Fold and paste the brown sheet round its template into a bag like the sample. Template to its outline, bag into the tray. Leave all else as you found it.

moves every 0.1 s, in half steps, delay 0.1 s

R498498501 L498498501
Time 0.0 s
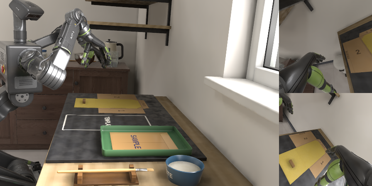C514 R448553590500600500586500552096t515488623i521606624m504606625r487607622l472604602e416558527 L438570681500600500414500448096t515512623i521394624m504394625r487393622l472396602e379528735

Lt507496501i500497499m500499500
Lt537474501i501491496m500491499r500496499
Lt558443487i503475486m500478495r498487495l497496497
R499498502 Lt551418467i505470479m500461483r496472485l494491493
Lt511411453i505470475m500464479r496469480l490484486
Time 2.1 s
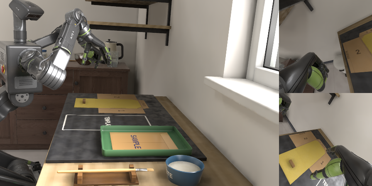C514 R448553590500600500586500552089t551511624i522614620m504616624r487611620l471605602e416558527 L437570680500600500414500448000t521456580i517452625m506456574r490460566l478461560e379528735

Rt486563463i503515485l491516485
Ri501504496m501508493r498509492l494508492
Rt488510495i499499502m501499500l497503497 Li500499500
Rt495495505i493476518m500478515r501488509l499499500
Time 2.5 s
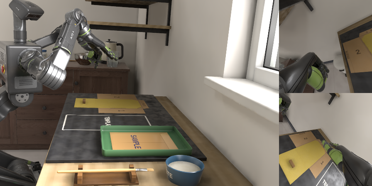C514 R448553590500600500586500552032t563599577i526640601m504652604r483642601l462619591e416558527 L437570681500600500414500448000t521456580i518453624m506456574r490460566l478461560e379528735

Rt492479511i490442527m499425517r503448520l502477512
Rt483465511i492420521m501400482r506409497l511437506 Li500501500
Rt471456501i498434507m502420455r506415459l515425477
Rt472463494i500463498m503465454r504451450l512447458 Li500501500
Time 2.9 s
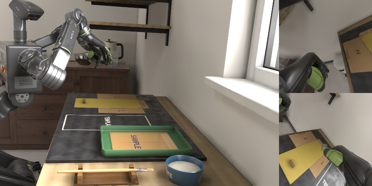C514 R448553590500600500586500552000t551583588i516588628m503579621r486589620l466591605e416558527 L437570681500600500414500448000t521456580i518452624m506456574r490460566l478461560e379528735

Ri501488498l508481465
Rt490489497i500498499l503498483 Li500499500
Rt497498498i501496499r500500494l501501493 L499500502
Rt498498498i500496499r500500496 L495524503
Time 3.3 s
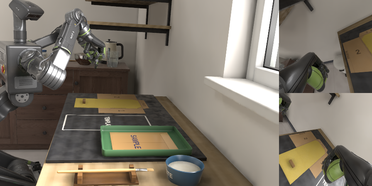C514 R448553590500600500586500552000t523546582i517552626m506544575r490540570l478538563e416558527 L437570680500600500414500448000t521456580i518453624m506456574r490460566l478461560e379528735

Ri500496499 L487560503i499498501
L476572521500502500500i499498501
L470556550500504500500
L466534574498506499500
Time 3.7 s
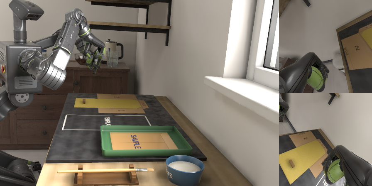C514 R448553590500600500586500552000t522544581i517548625m506544575r490540566l478539559e416558527 L435580682500600501414501449000t521456580i517453624m506456574r490460566l478461560e378533739

L465516586498506499500e433516565
L467506588499506502500
L467502588499506502500
L467504588500508500500
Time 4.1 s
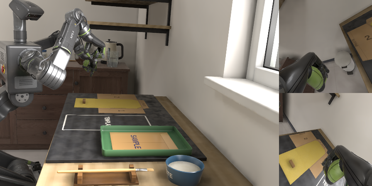C514 R448553591500600500586500552000t522544580i517548625m506544575r490540566l478539559e416558527 L428585699500600500412500453000t521456580i517453624m506456574r490460566l478461560e364538753

L466504590500506500500
L475504566500504500500
L488500530
hold
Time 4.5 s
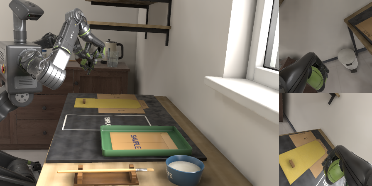C514 R448553591500600500586500552000t522544580i517548625m506544575r490540566l478539559e416558527 L422586717500600500410500457000t521456580i517453624m506456574r490460566l478461560e347543764

hold
hold
hold
hold
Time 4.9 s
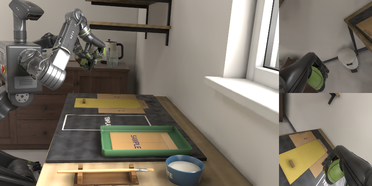C514 R448553590500600500586500552000t522544580i517548625m506544575r490540566l478539559e416558527 L422586717500600500410500457000t521456580i517453624m506456574r490460566l478461560e347543764

R500500500500502500500
R502502499502504501500
R504504499501504502500
R504506499501506502500
R505508497503506503500e500512500 Le500498500
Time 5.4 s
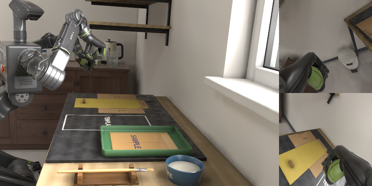C514 R449553590499600501587501550000t522544580i517548625m506544575r490540566l478539559e416559527 L422586717500600500410500457000t521456580i517453624m506456574r490460566l478461560e347543764

R507510498503508503500
R509512496503508503500
R509516498505510505500e498516501
R511516499507510506500e499518502
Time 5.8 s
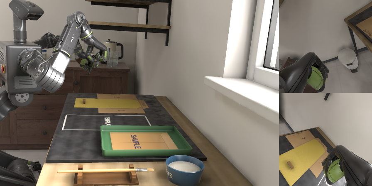C514 R450556589497600503589501546000t522544580i517548625m506544575r490540566l478539559e415561527 L422586717500600500410500457000t521456580i517453624m506456574r490460566l478461560e347543764

R511516499505510505500e498518499
R512520501505510505500e499518502
R512522503507510506500e503524505
R513524505509510506500e503530505
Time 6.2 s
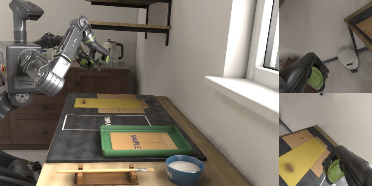C514 R453561589492599509592504538000t522544580i517548625m506544575r490540566l478539559e415565527 L422586717500600500410500457000t521456580i517453624m506456574r490460566l478461560e347543764

R514526508508510508500e506528508
R515528512508508508500e506528508
R514528516508508508500e511526513
R513530520506508508500e513528514
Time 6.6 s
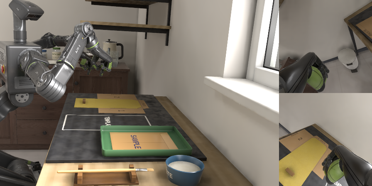C514 R456566591487598516594507533000t522544580i517548625m506544575r490540566l478539559e416571528 L422586717500600500410500457000t521456580i517453624m506456574r490460566l478461560e347543764

R514530526506506508500e516530517
R512530532508504508500e519530522
R513528537508504508500e519528522
R512528542507502506500e523526524
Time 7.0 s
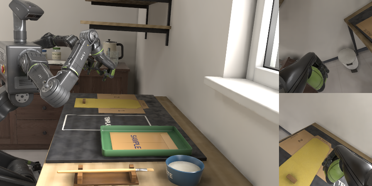C514 R459572596482596521595511529000t522544580i517548625m506544575r490540566l478539559e419577532 L422586717500600500410500457000t521456580i517453624m506456574r490460566l478461560e347543764

R510526548505500505500e528524528
R509522552505498505500e531520533
R506520555503498505500e532516535
R503518559501498502500e534514538
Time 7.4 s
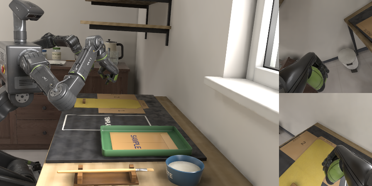C514 R462579607477594526594515530000t522544580i517548625m506544575r490540566l478539559e425582538 L422586717500600500410500457000t521456580i517453624m506456574r490460566l478461560e347543764

R502516563501496502500e535510538
R500512564500494500500e535504538
R498508564498494499500
R496504561497494497500
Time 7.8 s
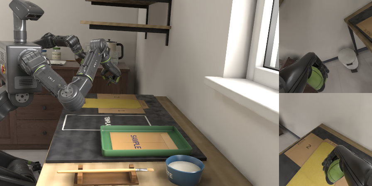C514 R462583620474593525593517533000t522544580i517548625m506544575r490540566l478539559e433584546 L422586717500600500410500457000t521456580i517453624m506456574r490460566l478461560e347543764

R495504561497494495500e533490540
R491504560495494495500e531484533
R490500555495494495500e530478535
R491498551494494492500e528478534
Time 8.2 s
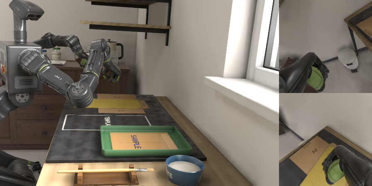C514 R462584633475595521592516537000t522544580i517548625m506544575r490540566l478539559e440582555 L422586718500600500410500457000t521456580i517453624m506456574r490460566l478461560e347543764

R492498547494494492500e525474529
R490498545492494490500e525472531
R492498539492496490500e522472533
R493496535492496490500e520470528
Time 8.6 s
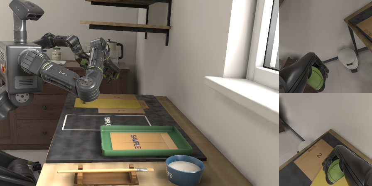C514 R460584644480597514591512540000t522544580i517548625m506544575r490540566l478539559e447576562 L422586718500600500410500457000t521456580i517453624m506456574r490460566l478461560e347543764

R492496531492496490500e517468523
R493496527493498488500e515470522
R494496523493498488500e513472522
R497496518494498490500e509472515
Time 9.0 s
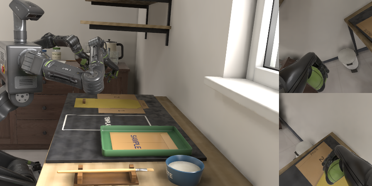C514 R459584650487599509590508542000t522544580i517548625m506544575r490540566l478539559e450570568 L422586718500600500410500457000t521456580i517453624m506456574r490460566l478461560e347543764

R498496516494498492500e508474517
R498496514494500492500e508476517
R497498510496500493500e505478514
R498496508496500493500e504480507
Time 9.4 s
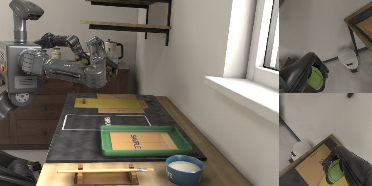C514 R459584654495600503590504543000t522544580i517548625m506544575r490540566l478539559e452564572 L422586718500600500410500457000t521456580i517453624m506456574r490460566l478461560e347543764

R498496506498500493500e503486505 L498498499
R499496504499500496500e501490502
R498498501499500498500
hold
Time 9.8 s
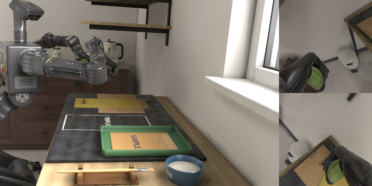C514 R460583655499600501590501543000t522544580i517548625m506544575r490540566l478539559e453561573 L422586718500600500410500457000t521456580i517453624m506456574r490460566l478461560e347543764

hold
hold
hold
R498496499
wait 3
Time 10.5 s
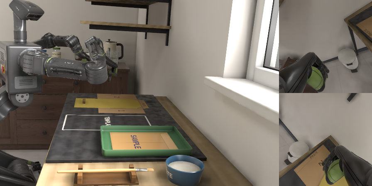C514 R460583655500600500590500543000t522544580i517548625m506544575r490540566l478539559e453560573 L422586718500600500410500457000t521456580i517453624m506456574r490460566l478461560e347543764

B500497498
B498488490
R499498498 B496475478
B494461466
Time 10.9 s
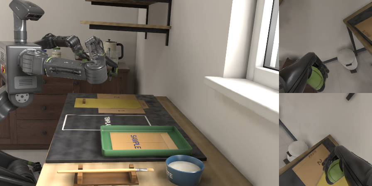C514 R461583651500600499591500541000t522544580i517548625m506544575r490540566l478539559e453560570 L424586714500600499409500458000t521456580i517453624m506456574r490460566l478461560e349543762

B493451458
B491444452
B490441449
B490442450
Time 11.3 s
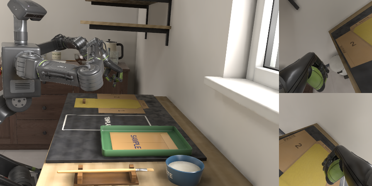C514 R469583619500600500595500530000t522544580i517548625m506544575r490540566l478539559e451560538 L440586686500600500405500469000t521456580i517453624m506456574r490460566l478461560e371543741

B491446454
B493455461
B495465469
B497478481
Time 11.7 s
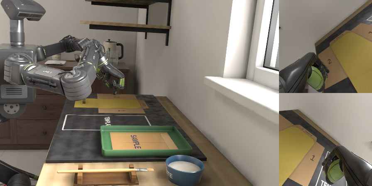C514 R473583575500600501599500516000t522544580i517548625m506544575r490540566l478539559e445560502 L454586646500600500401500484000t521456580i517453624m506456574r490460566l478461560e393543714

B498492493
hold
hold
hold
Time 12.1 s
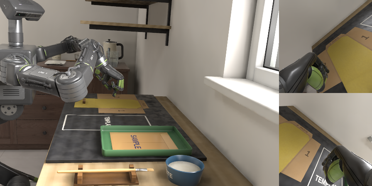C514 R473583570500600500599500514000t522544580i517548625m506544575r490540566l478539559e443560494 L456586641500600500401500486000t521456580i517453624m506456574r490460566l478461560e397543707

hold
hold
hold
hold
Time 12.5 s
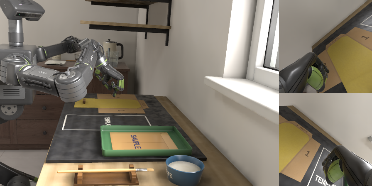C514 R473583570500600500599500514000t522544580i517548625m506544575r490540566l478539559e442560493 L456586640500600500401500486000t521456580i517453624m506456574r490460566l478461560e398543707

hold
hold
R498500499e499496498 L498500499e500498500
Re497492497 Le502492501
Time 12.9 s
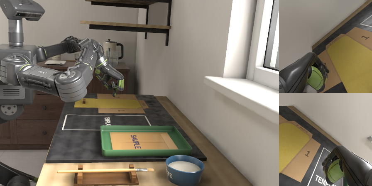C514 R473583570500600500599500514000t522544580i517548625m506544575r490540566l478539559e442560493 L456586641500600500401500486000t521456580i517453624m506456574r490460566l478461560e398543707

Re497488495 Le501488502
Re495484495 Le501486502
Re495484495 L498502501e501486502
Re495482495 Le501482502
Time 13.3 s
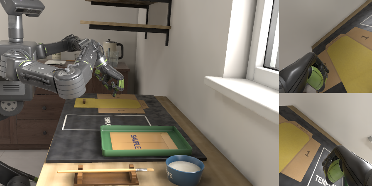C514 R473583570500600500599500514000t522544580i517548625m506544575r490540566l478539559e441558492 L456586641500600500401500486000t521456580i517453624m506456574r490460566l478461560e398541707

Re493482494 Le502484501
Re493480494 Le504484501
Re493478494 Le504482501
Re493476494 Le502478501
